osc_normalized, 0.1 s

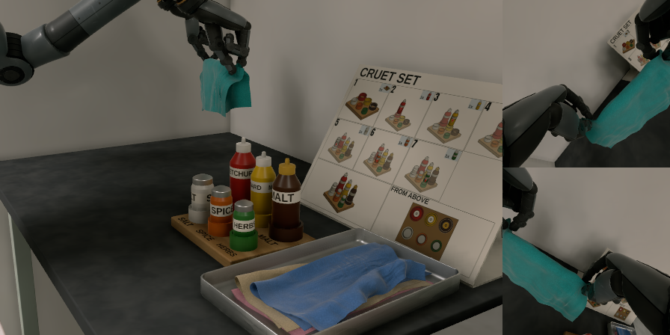R 564 -33 260, 10 -3 -99, 97 -23 11, 0, tips 16 50 121, 25 65 124, 6 45 63, -14 43 57. L 622 153 261, 10 -2 -99, -93 36 -10, 0, tips 16 -46 121, 25 -58 123, 6 -45 63, -14 -43 56. Base. Camera -42 -975 390, 55 79 -28, 82 -57 1

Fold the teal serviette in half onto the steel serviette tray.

[-0.065, 0.010, 0.040, -0.009, -0.015, -0.055, 1.00, 0.000, 0.000, 0.000, 0.000, 0.000, 0.000, 0.000, 0.000, 0.000, 0.000, 0.000, 0.000, -0.027, -0.006, 0.041, -0.011, -0.016, -0.056, 0.99, 0.000, 0.000, 0.000, 0.000, 0.000, 0.000, 0.000, 0.000, 0.000, 0.000, 0.000, 0.000, 0.000, 0.000, 0.000]
